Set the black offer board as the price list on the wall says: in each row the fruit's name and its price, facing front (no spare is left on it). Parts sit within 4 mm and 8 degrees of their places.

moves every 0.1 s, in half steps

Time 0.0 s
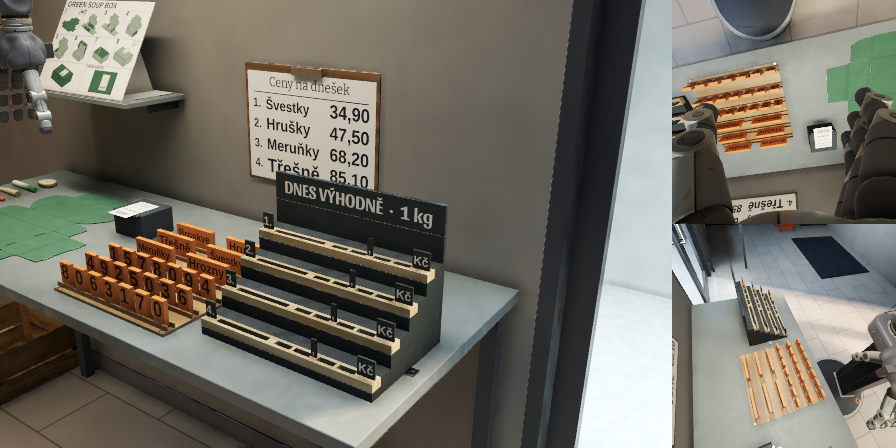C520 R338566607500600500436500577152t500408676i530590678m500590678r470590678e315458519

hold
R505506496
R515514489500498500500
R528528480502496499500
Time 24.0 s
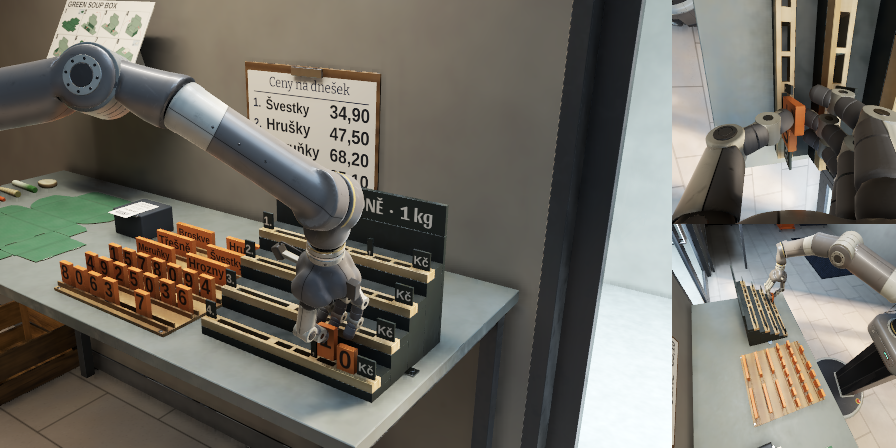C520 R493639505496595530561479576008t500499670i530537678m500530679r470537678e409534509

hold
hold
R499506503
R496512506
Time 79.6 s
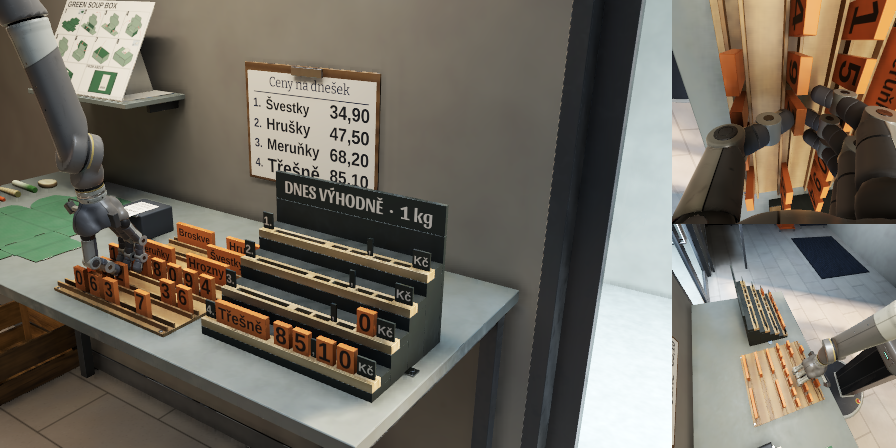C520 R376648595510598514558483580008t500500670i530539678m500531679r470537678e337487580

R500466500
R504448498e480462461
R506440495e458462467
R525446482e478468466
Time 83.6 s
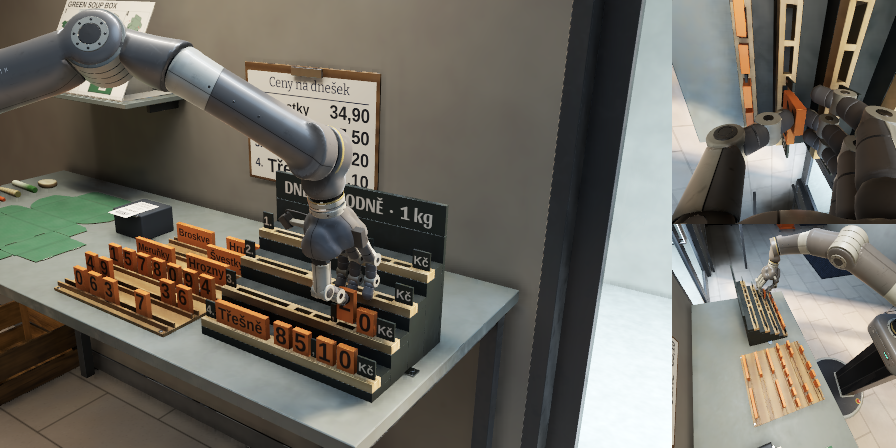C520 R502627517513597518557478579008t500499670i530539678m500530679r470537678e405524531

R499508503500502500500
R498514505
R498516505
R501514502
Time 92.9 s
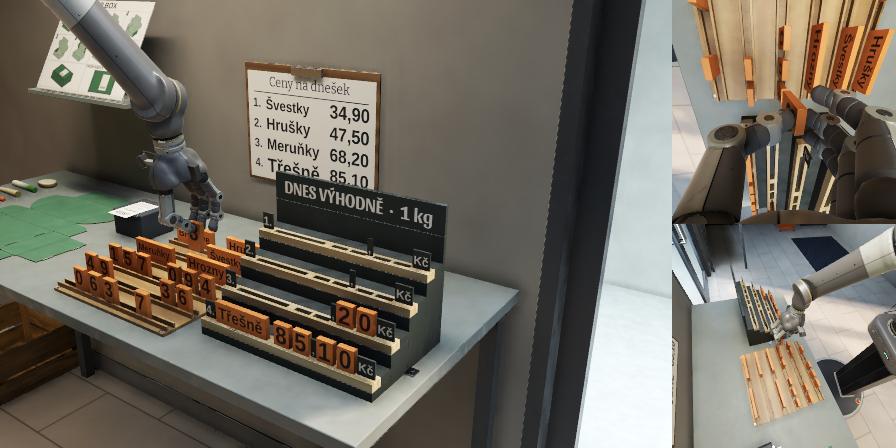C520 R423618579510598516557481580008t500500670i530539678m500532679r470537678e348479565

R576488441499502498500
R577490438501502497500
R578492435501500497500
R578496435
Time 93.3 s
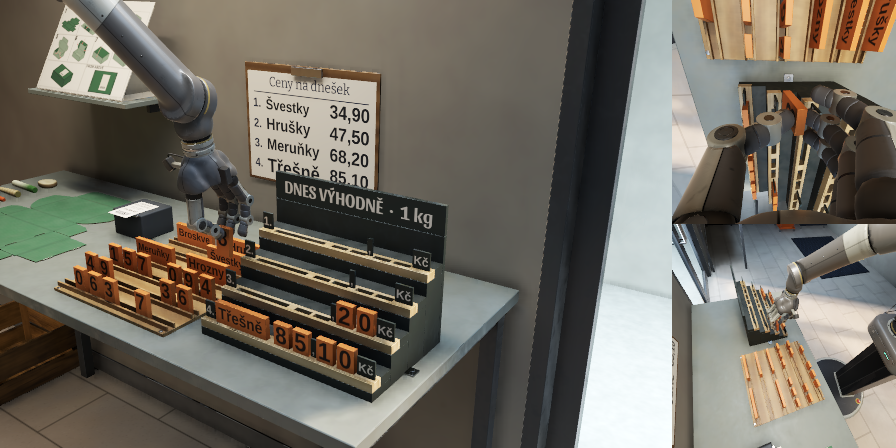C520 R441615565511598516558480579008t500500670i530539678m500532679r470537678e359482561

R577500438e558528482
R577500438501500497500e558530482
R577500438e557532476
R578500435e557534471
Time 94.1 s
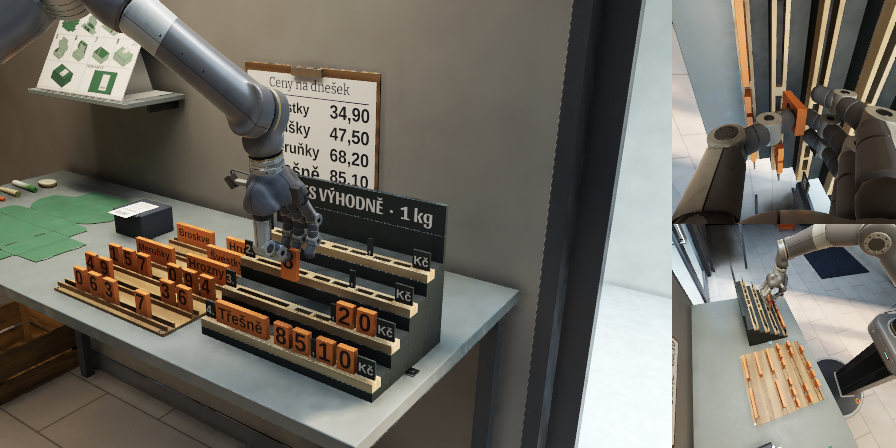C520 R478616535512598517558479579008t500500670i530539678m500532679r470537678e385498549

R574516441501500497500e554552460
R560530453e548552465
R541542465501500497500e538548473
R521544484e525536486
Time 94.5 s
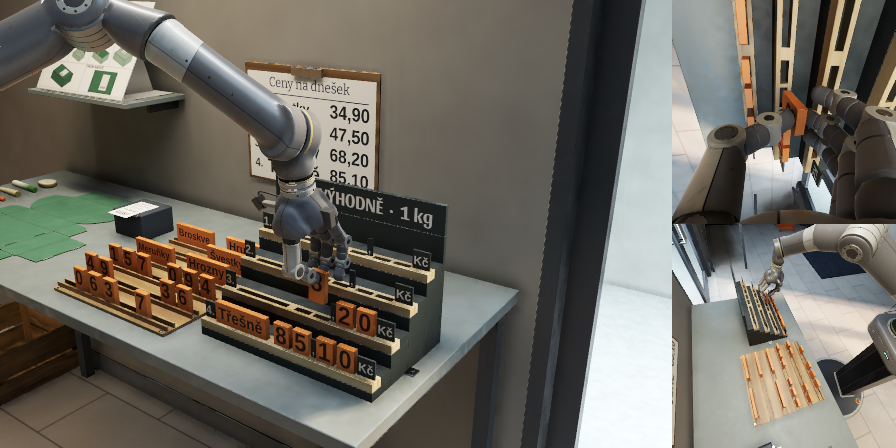C520 R489622526512598518557479579008t500500670i530539678m500532679r470537678e396510541

R506536495e514522496
R500520500
hold
hold
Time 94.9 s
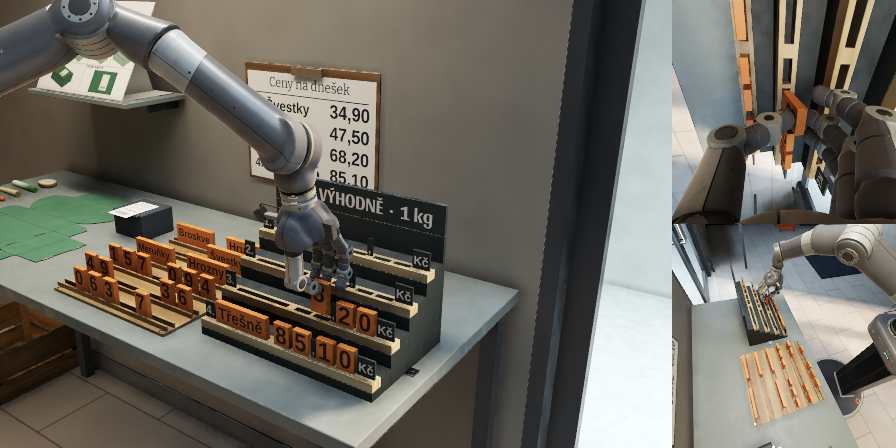C520 R490627526513598518557478579008t500500670i530539678m500532679r470537678e398513540

hold
R502506499505502497500
R503514497509502496500
R503518497
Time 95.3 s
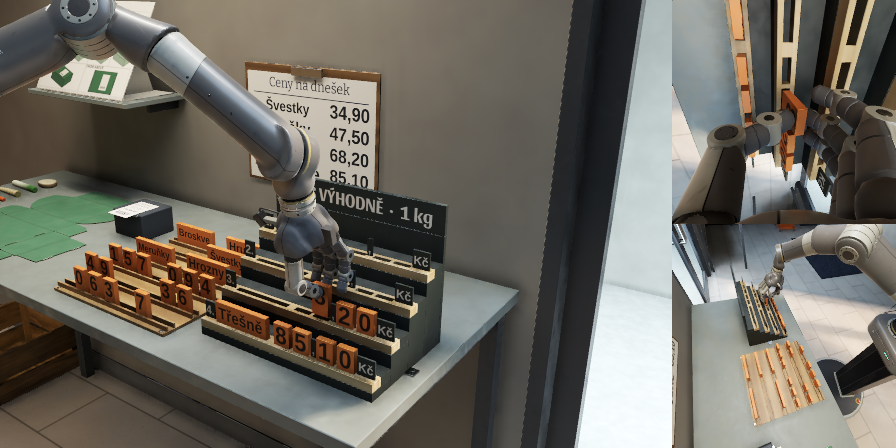C520 R490629525515597521558474577008t500500670i530539678m500532679r470537678e399513538

R500518500
R499518503
R498518501
R499516498
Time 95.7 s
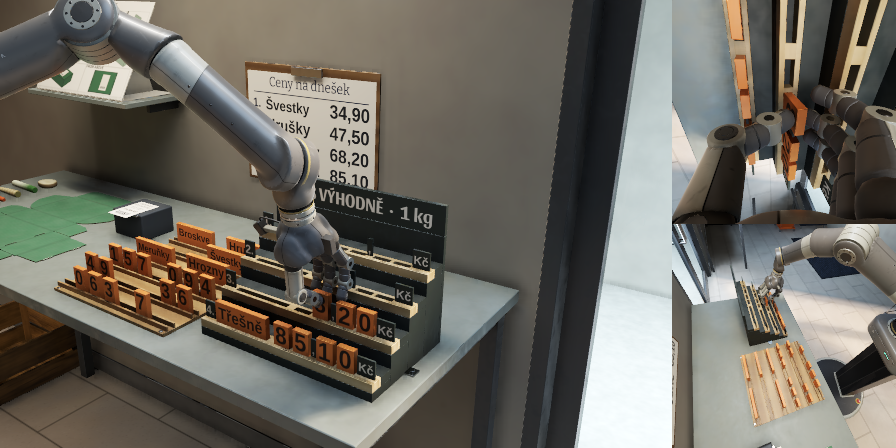C520 R490633525515597522558474577008t500500670i530539678m500532679r470537678e400515538

R500514500
R501508502
hold
hold
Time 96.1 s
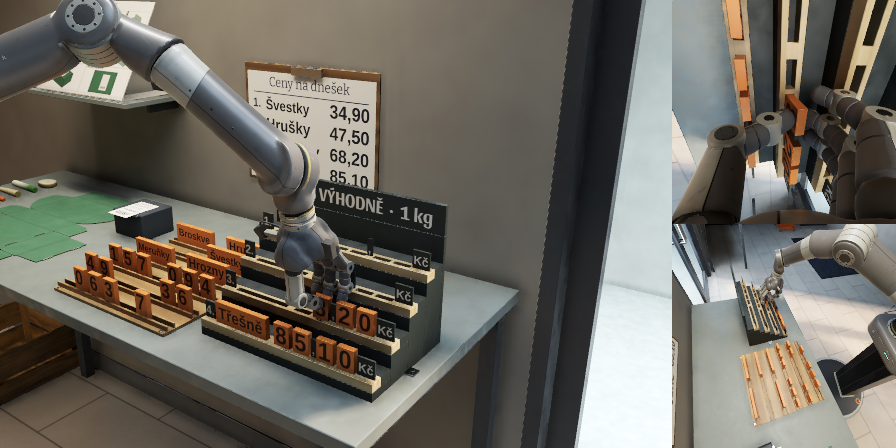C520 R490635525515596522558474577008t500500670i530539678m500532679r470537678e400516538

Rt500493504m500503500
hold
hold
Rt500494502m500502499
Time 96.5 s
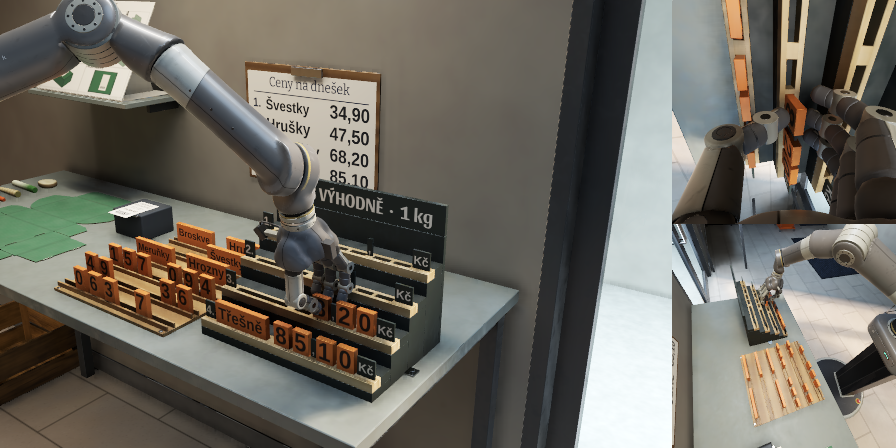C520 R490635525515596522558474577017t500494673i530539678m500534679r470537678e400516538

Rt500498500m500502499
hold
hold
Rt500501500m500501500
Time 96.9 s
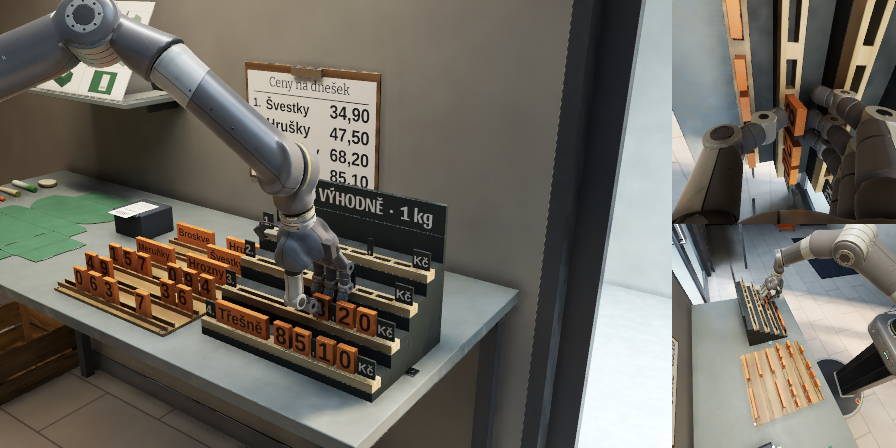C520 R490635525515596522558474577020t500493673i530539678m500536678r470537678e400516538

hold
hold
R500498500
R498484501
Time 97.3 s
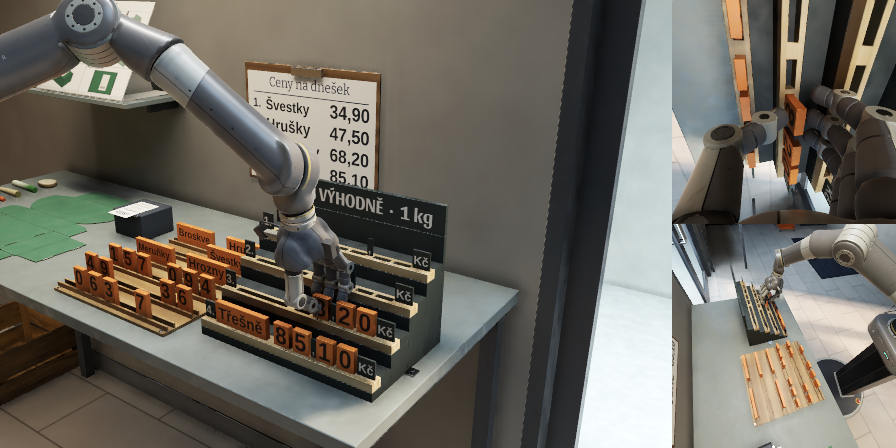C520 R490634525515597522558474577020t500493673i530539678m500536678r470537678e400516538

R495470503
R475464514
R452468525
R432476538499500503500e457444535
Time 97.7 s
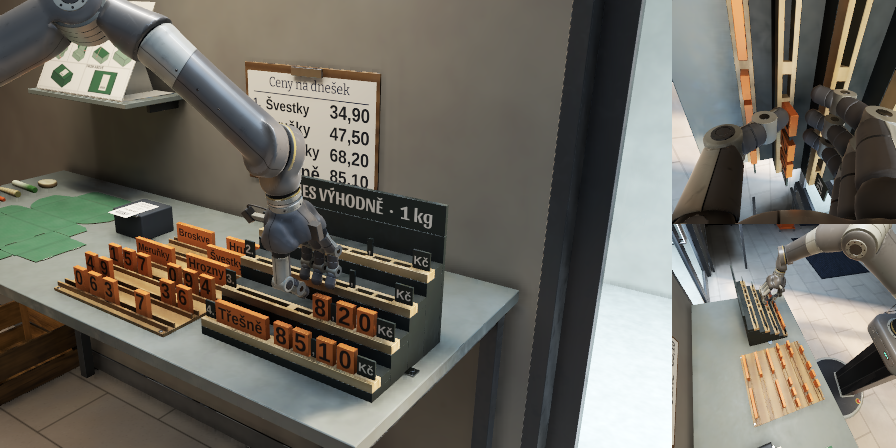C520 R483627529515596522558474577020t500493673i530539678m500536678r470537678e395508540

R416484548497500503500e449444543
R409490551e442444542
R406494550497498503500
R406498550495498504500
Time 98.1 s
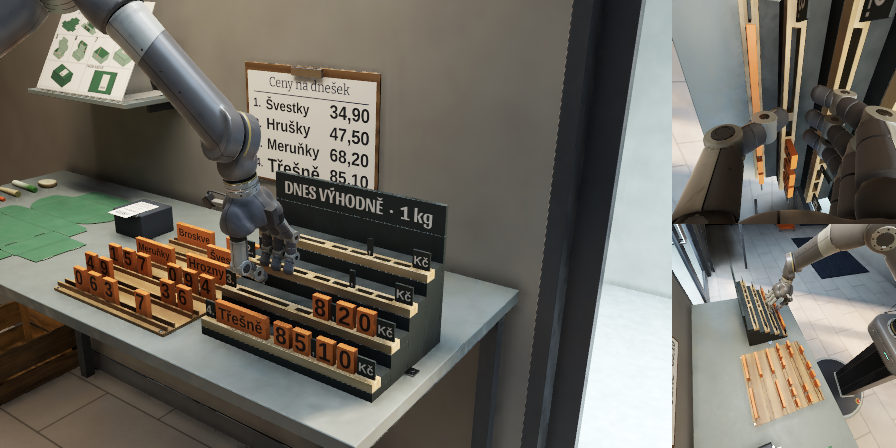C520 R463625540514597520557476578020t500493673i530539678m500536678r470537678e383495549

R407500552495500504500
R408500554495500504500
R407500552e440466532
R409504551497500503500e442472531
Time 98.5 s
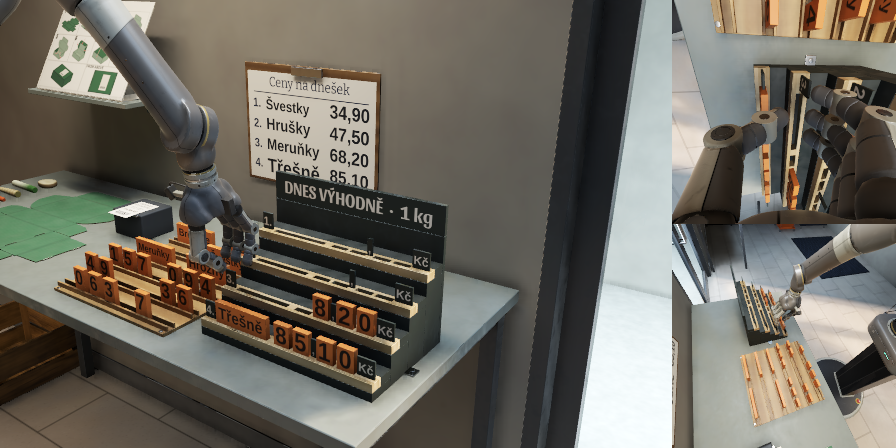C520 R442625552512598517558479579020t500493673i530539678m500536678r470537678e370486555

R409508551495500504500
R413518549
R417528545497498503500
R435540535
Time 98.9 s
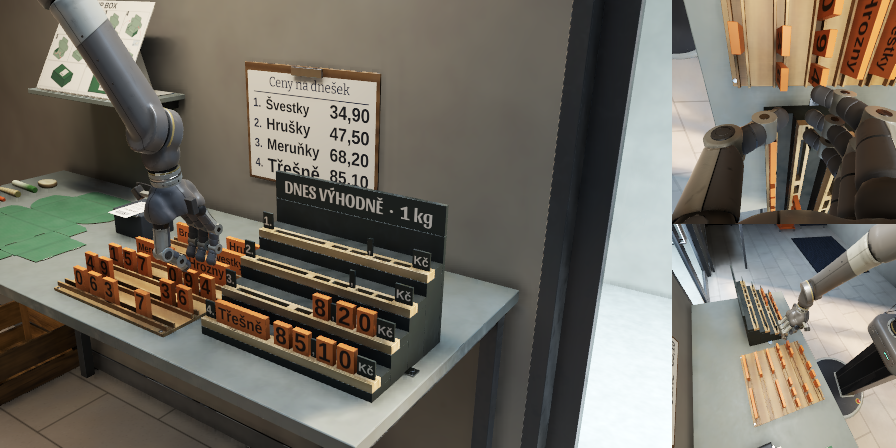C520 R423630562510598515558482580020t500493673i530539678m500536678r470537678e360482560

R454550525
R477548513
R493538503500500500500
R498522501
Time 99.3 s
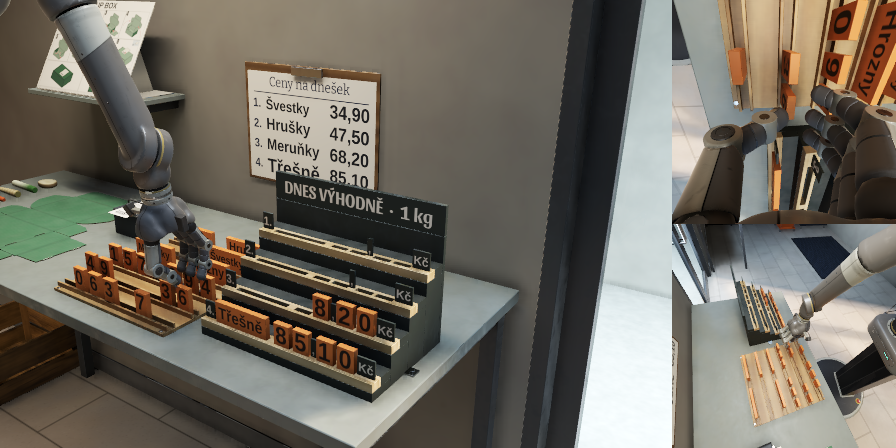C520 R418640565510598514558483580020t500493673i530539678m500536678r470537678e363485562

hold
hold
hold
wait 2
R500512500e508510507
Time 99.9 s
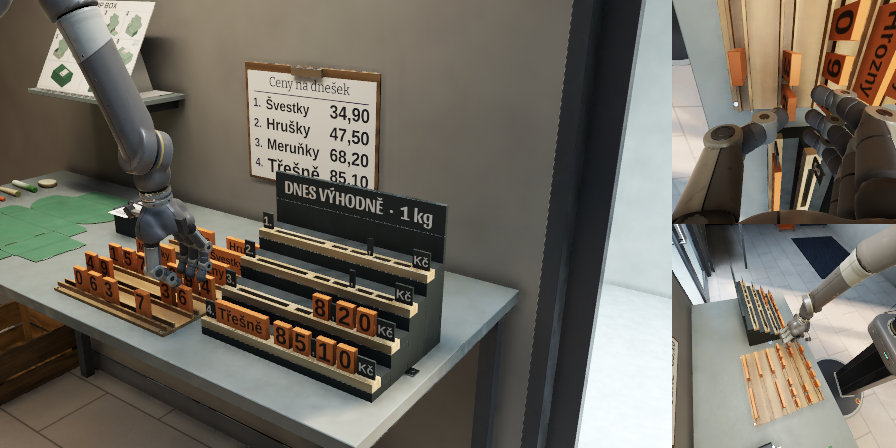C520 R418640565510598514558482580020t500493673i530539678m500536678r470537678e364486561

R502524499
R502530499
R500530500
R499524498
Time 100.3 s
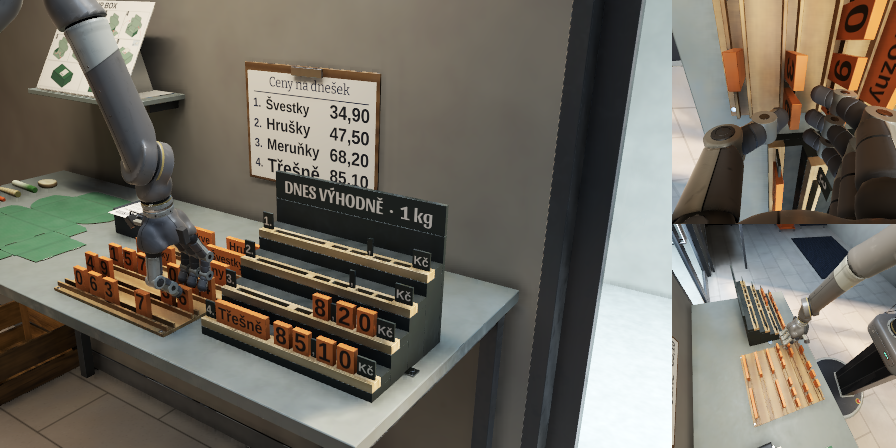C520 R419646565510598514558483580020t500493673i530539678m500536678r470537678e368490562

R497516499
R500508500
R500502500
hold
hold
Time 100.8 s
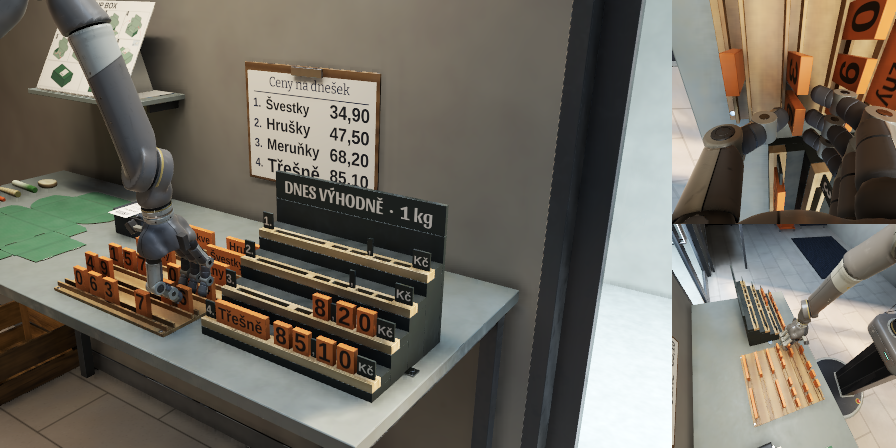C520 R419649565510598514558482580020t500493673i530539678m500536678r470537678e370491562

Rt500507496m500498500
hold
hold
Rm500498501
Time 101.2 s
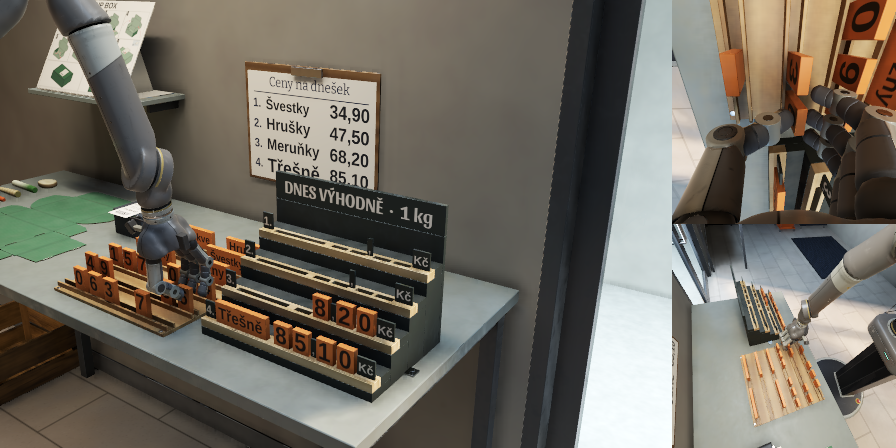C520 R418648565510598514558482580012t500499670i530539678m500535678r470537678e370491562

hold
Rm500498500
Rm500497500
Rm500496500
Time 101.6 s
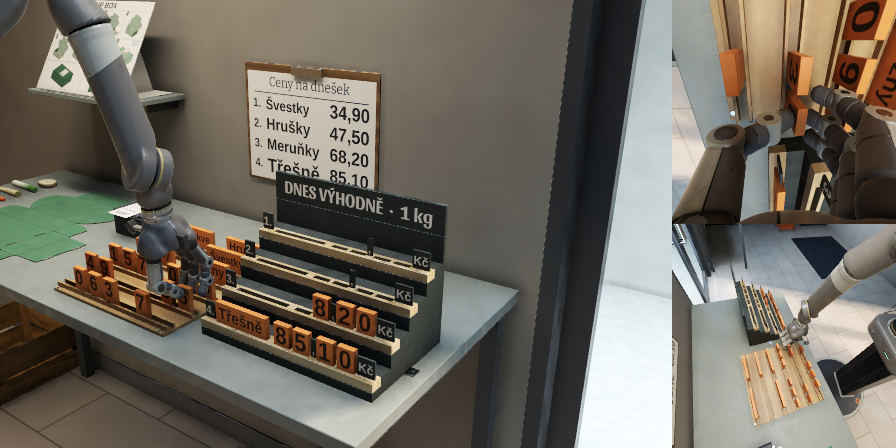C520 R418648565510598514558482580010t500500670i530539678m500533679r470537678e370491562

hold
Rm500496500
Rm500495499
hold
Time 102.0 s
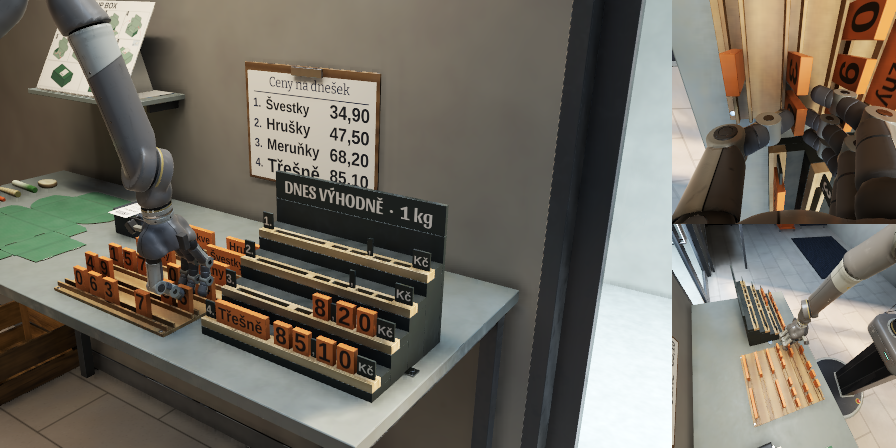C520 R418648565510598514558482580008t500500670i530539678m500531679r470537678e370491562

R500498500
R500484500t500501500m500495499
R500466500
R503444497
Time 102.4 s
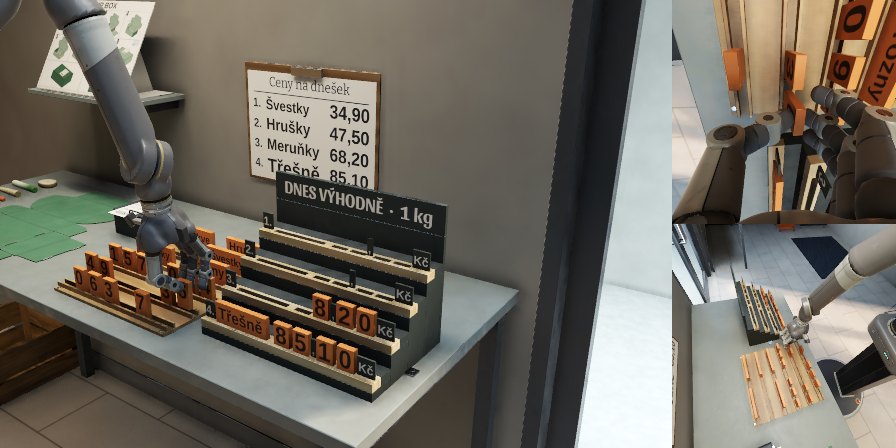C520 R418643565510598514558482580008t500499670i530539678m500530679r470537678e367488562

R510430493
R532430483
R554440473500500500500e488488492
R575456463e512502492
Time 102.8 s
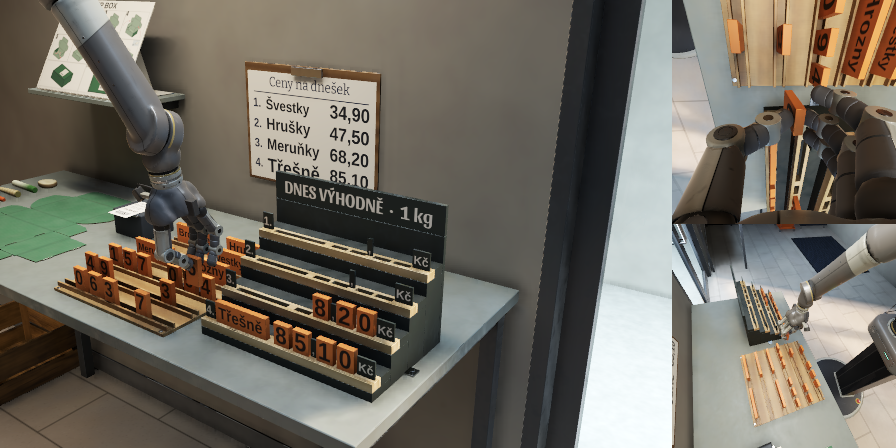C520 R427629560511598515558482580008t500499670i530539678m500530679r470537678e360482559

R585468456502500499500e532514488
R588476453
R590478452502500499500
R591480454
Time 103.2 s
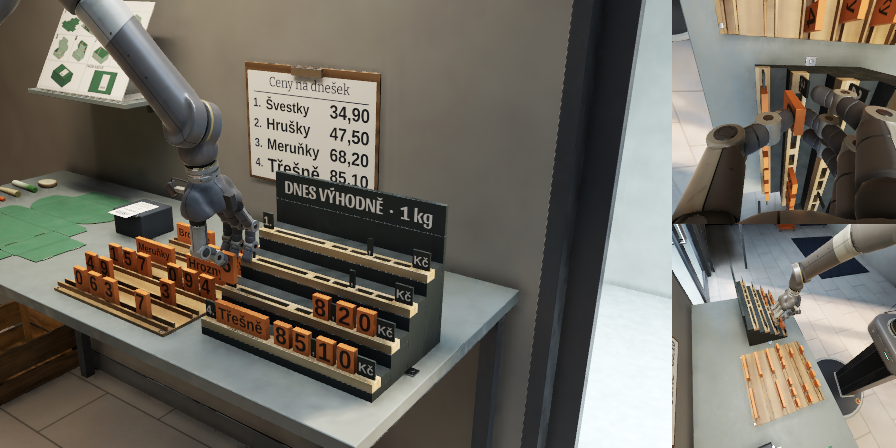C520 R444624551511598516558481580008t500499670i530539678m500530679r470537678e369486556

R591482454503500497500
R588482453
R588482453e549536477
R589488454501500497500e552542478
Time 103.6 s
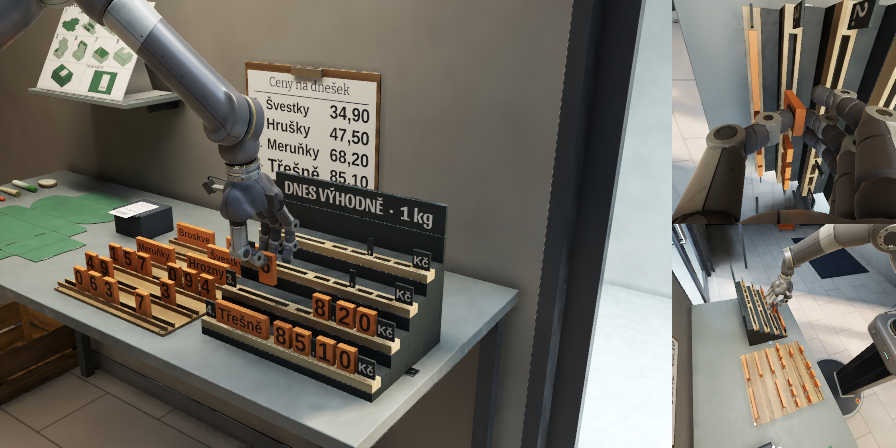C520 R467619539511598517557480579008t500499670i530539678m500530679r470537678e380493551

R585498456503500497500e554546473
R571514463
R551530472
R525538488
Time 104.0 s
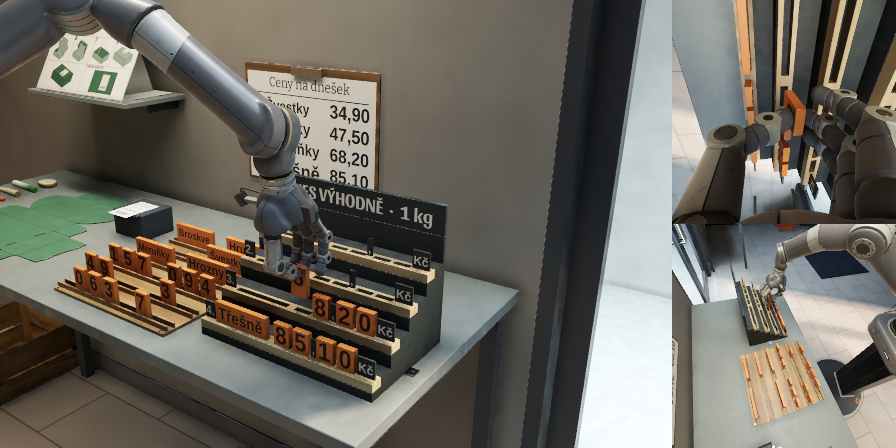C520 R481624532512598518557478579008t500499670i530539678m500530679r470537678e391504545

R507536497
R500520500
hold
hold
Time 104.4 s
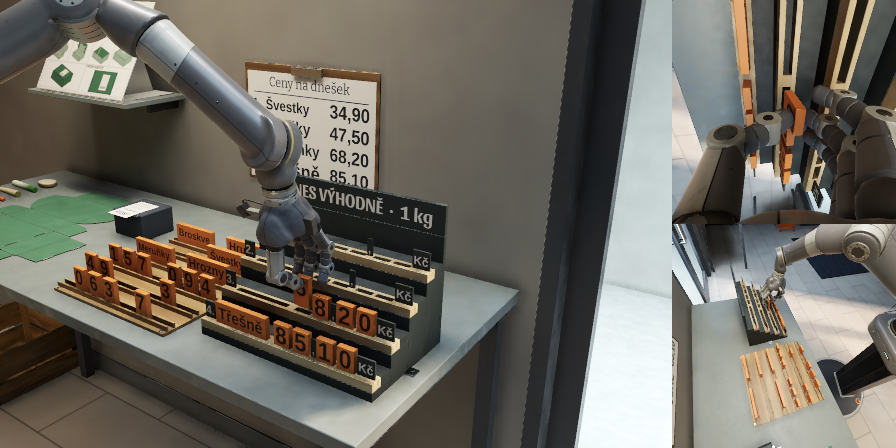C520 R481627532513598518557478579008t500499670i530539678m500530679r470537678e393507545

R498500501
hold
R501504502498500501500
R503508501497502503500
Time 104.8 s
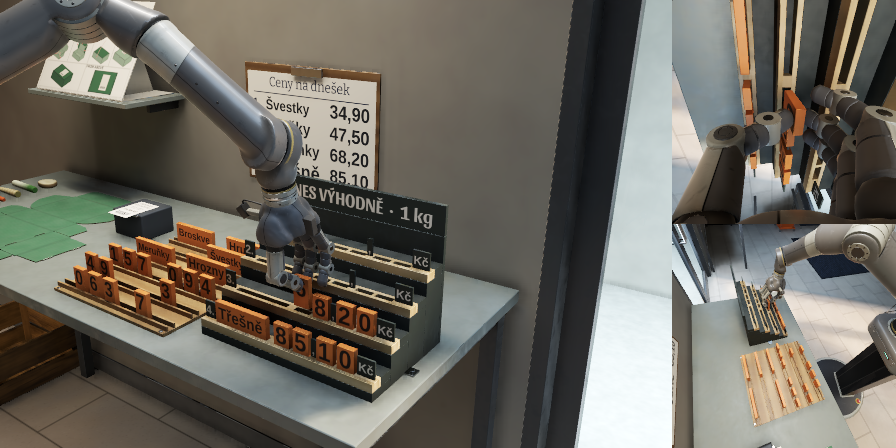C520 R481628532512598517557479579008t500499670i530539678m500530679r470537678e393507545

R503514501497502503500
R501516502
R500516500
R500516500
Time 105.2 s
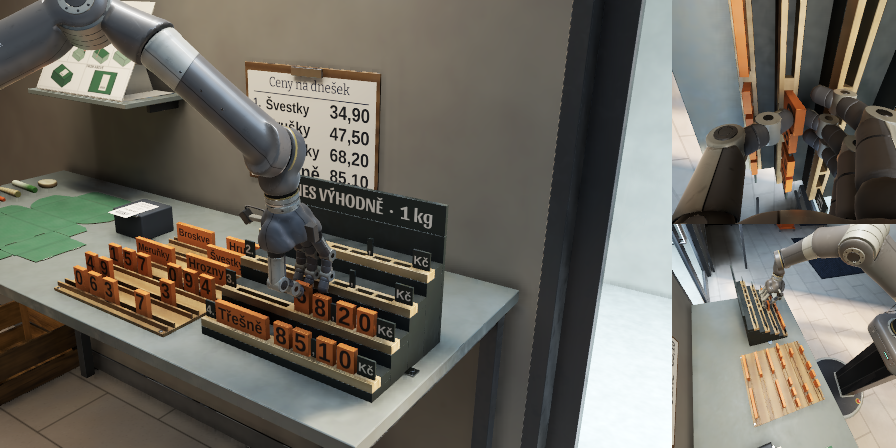C520 R482632532511598516558480579008t500499670i530539678m500530679r470537678e395510546

R500518500
R500518500
R500514500
hold
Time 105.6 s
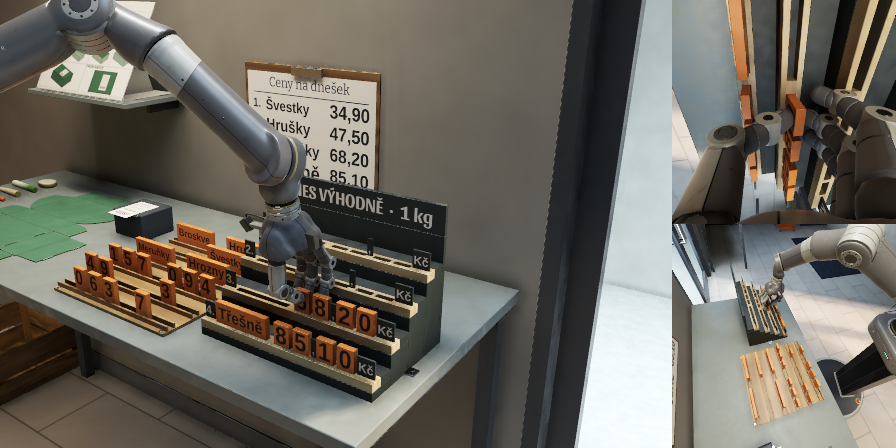C520 R482635532511598516558480579008t500499670i530539678m500530679r470537678e396512545

hold
Rt500494503m500503500
Rt500493504
hold
Rt500495502m500502500
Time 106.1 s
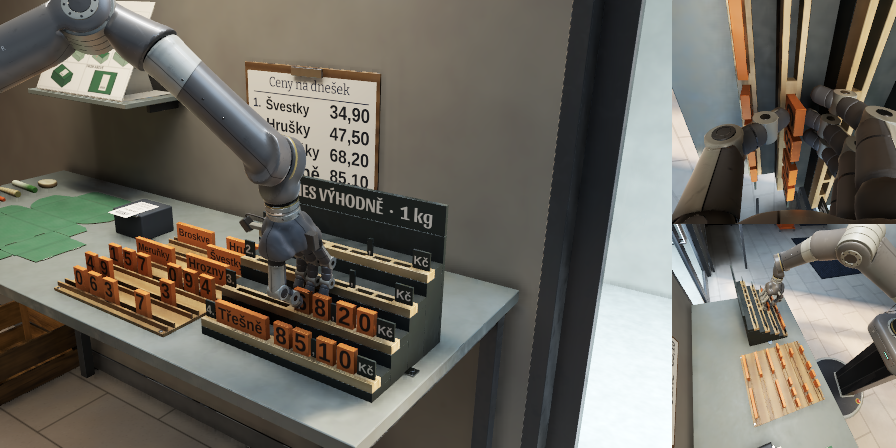C520 R482635532511598516558480579015t500494673i530539678m500532679r470537678e396512545

Rt500499500m500502499
hold
Rt500501499m500502499
Rm500503500
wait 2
R500484500
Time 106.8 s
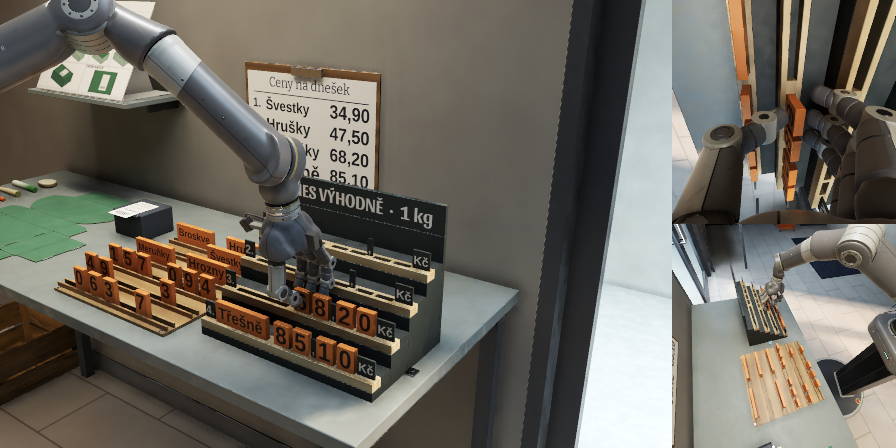C520 R482635532511598516558480579020t500493673i530539678m500536678r470537678e396512545

R496468502
R483458510
R466460522e466462522
R442474538
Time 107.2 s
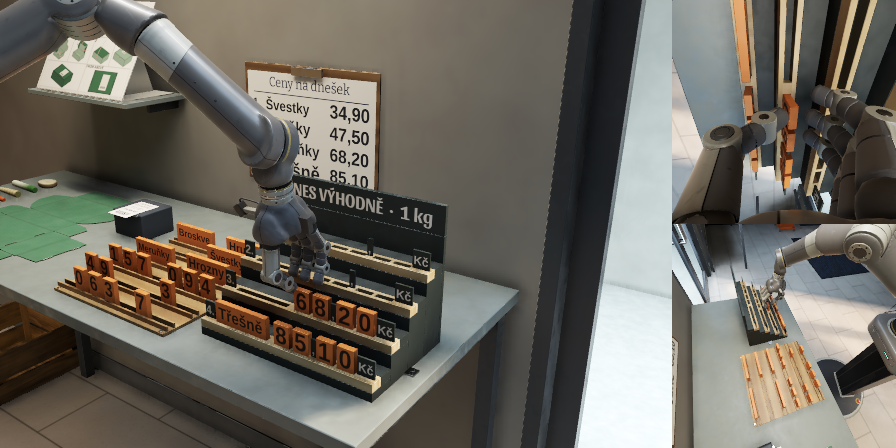C520 R478627534512598516558480579020t500493673i530539678m500536678r470537678e391505547

R426488550
R418494556498500501500
R415498555
R415500555e445462534
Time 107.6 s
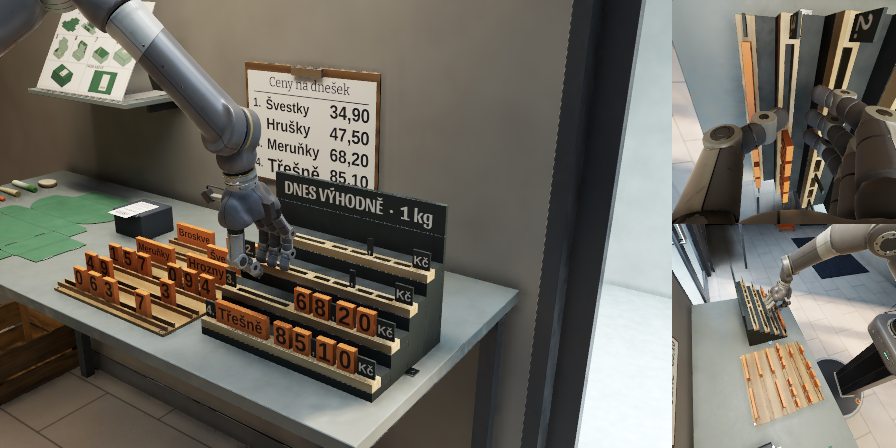C520 R460625546512598516558480579020t500493673i530539678m500536678r470537678e379494554

R416500557499500503500
R414500557
R414500557
R416500557
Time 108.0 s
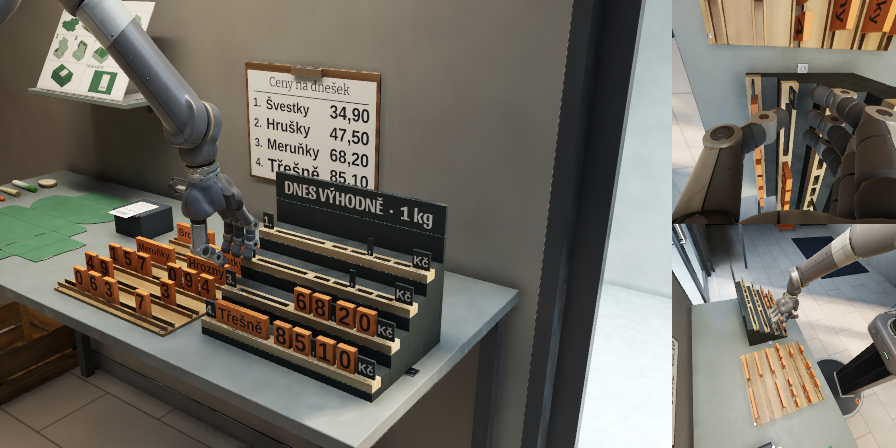C520 R444625557511598515558481579020t500493673i530539678m500536678r470537678e366486560

R419502558e445478523
R425504566
R430506572
R437508578499498503500
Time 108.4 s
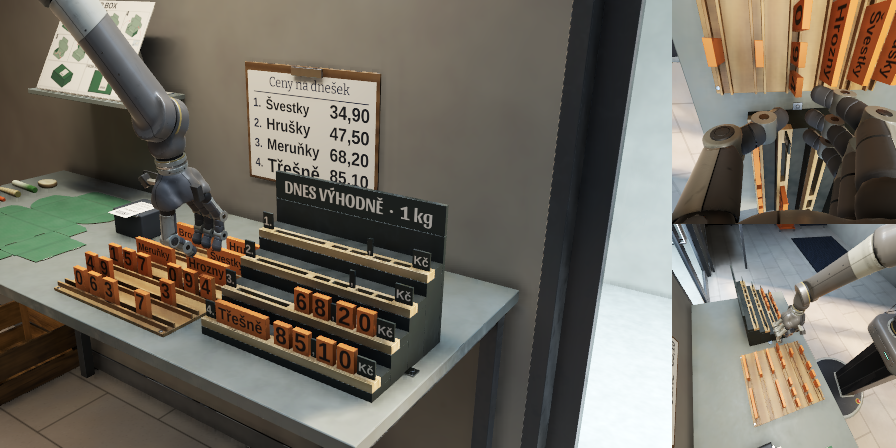C520 R426626571511598515558481579020t500493673i530539678m500536678r470537678e354482565

R441510582
R445510585e450508541
R445510585e449510541
R445510585
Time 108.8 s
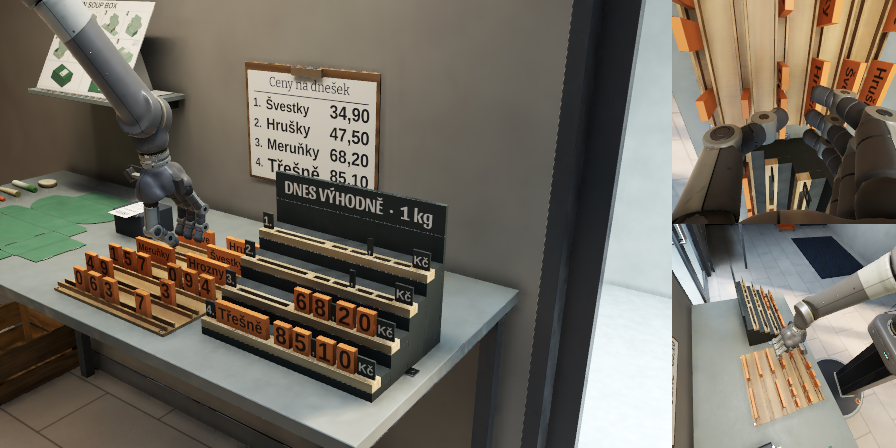C520 R411628592510598515558482579020t500493673i530539678m500536678r470537678e343483573

R446510584500500500500
R446510584
R444510583
R444510583
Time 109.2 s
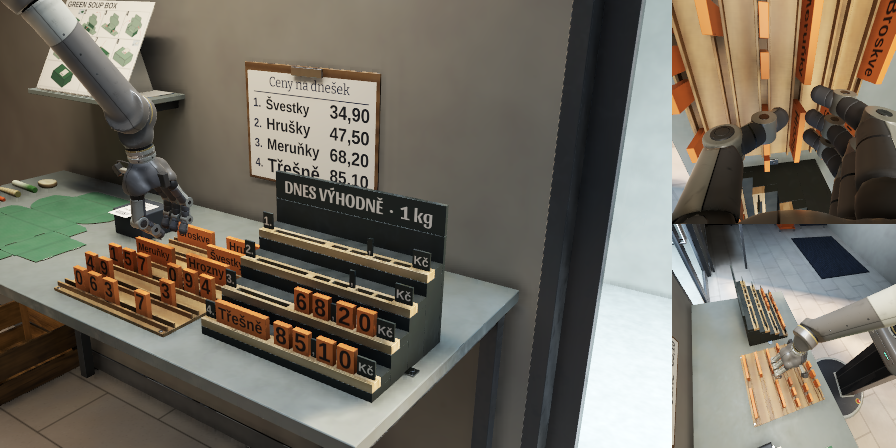C520 R399630610510598514558482579020t500493673i530539678m500536678r470537678e333486581

R447512582e448526540
R454522572500500500500e457532540
R462532557e475534531
R481536531
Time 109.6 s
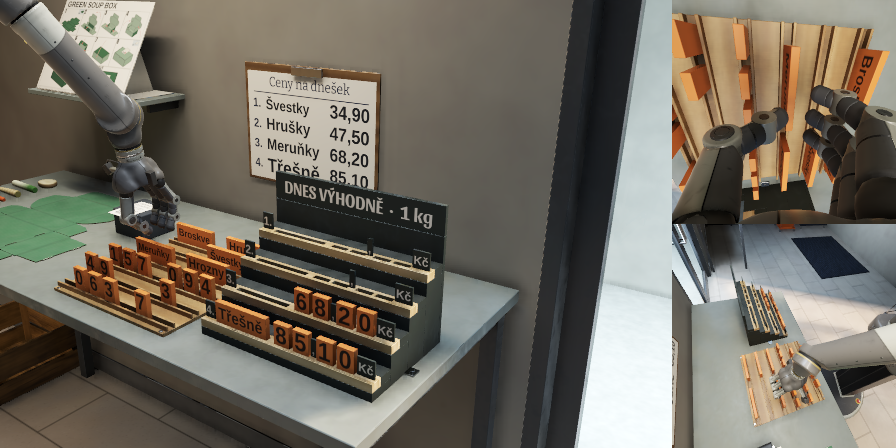C520 R389636626510598514558483580020t500493673i530539678m500536678r470537678e323493589

R495532509
R500520500
hold
hold
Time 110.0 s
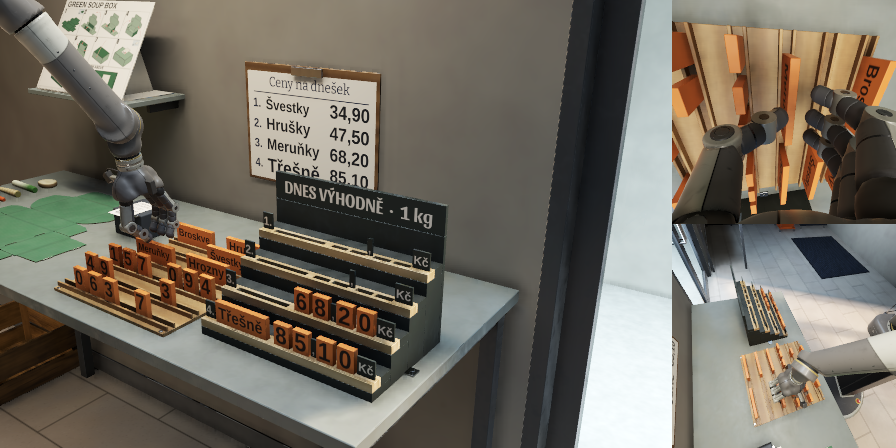C520 R388640628510598514558482579020t500493673i530539678m500536678r470537678e325495591

hold
R499512498
R499524498
R501530497
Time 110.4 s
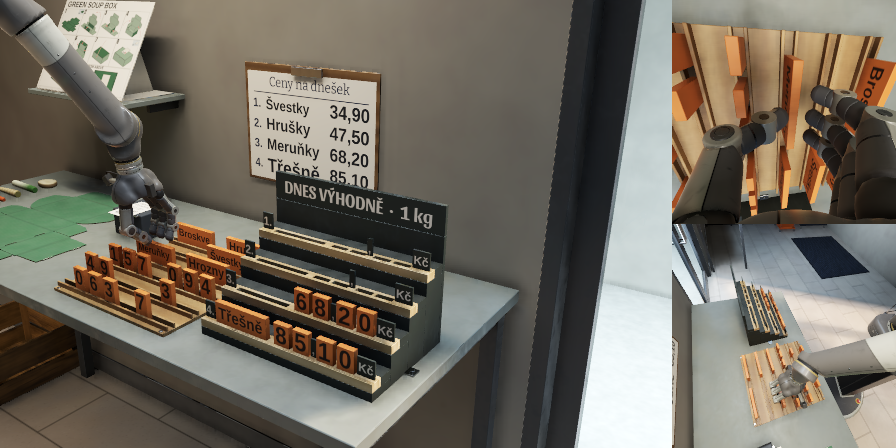C520 R388642627510598514558482580020t500493673i530539678m500536678r470537678e326497591

R502528499
R500524500
R500518500
hold
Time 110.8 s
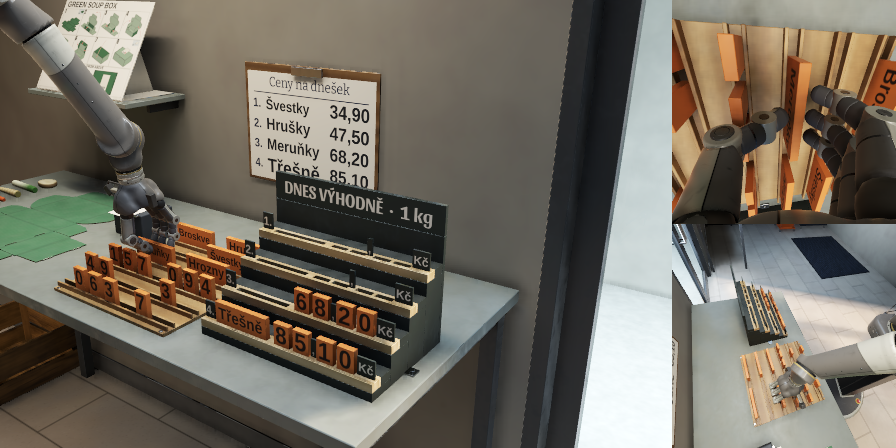C520 R388648627510598514558482580020t500493673i530539678m500536678r470537678e329500593

hold
hold
R500500500
Rt500507496m500498500
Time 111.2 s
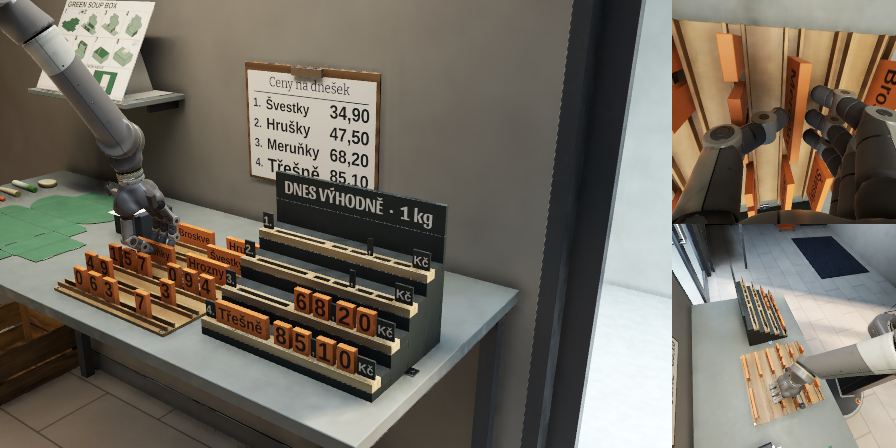C520 R388648627510598514558482580020t500493673i530539678m500536678r470537678e329500593

hold
Rm500498501
Rm500498500
Rm500498500
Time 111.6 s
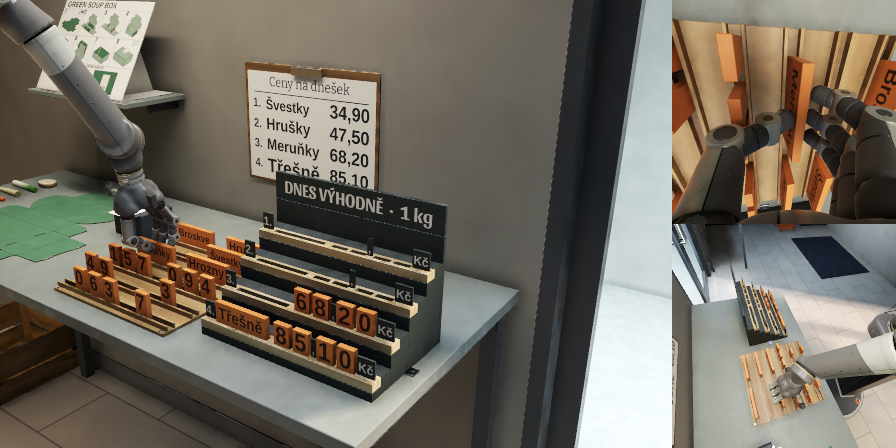C520 R388648627510598514558482580012t500499669i530539678m500534679r470537678e329500593

Rm500497500
hold
Rt500501500m500497500
Rm500497500
Rm500497500
Rm500497500
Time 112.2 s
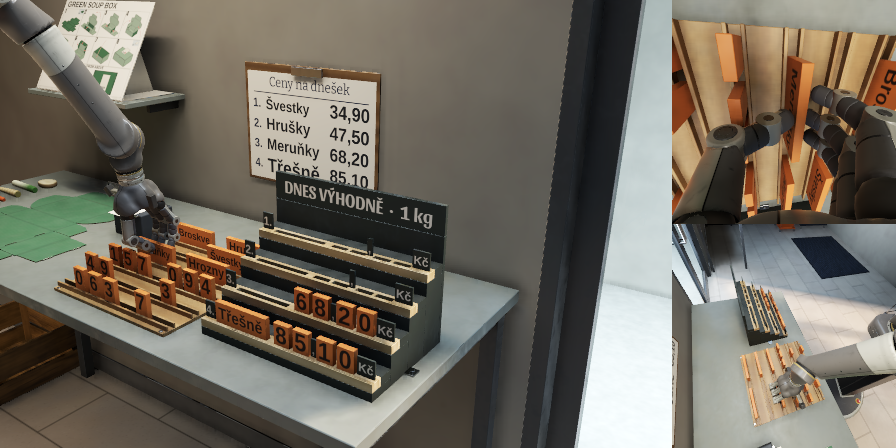C520 R388648627510598514558482580009t500500670i530539678m500531679r470537678e329500593

hold
Rt500502500m500496499
R500498500m500495499
R500484500
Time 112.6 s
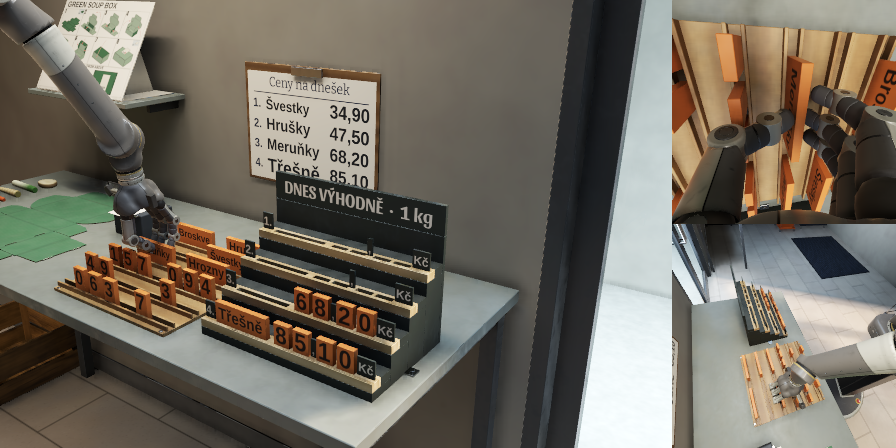C520 R388648627510598514558482580008t500500670i530539678m500531679r470537678e329500593

R499466498
R503446497
R508434490e474466477
R526436470
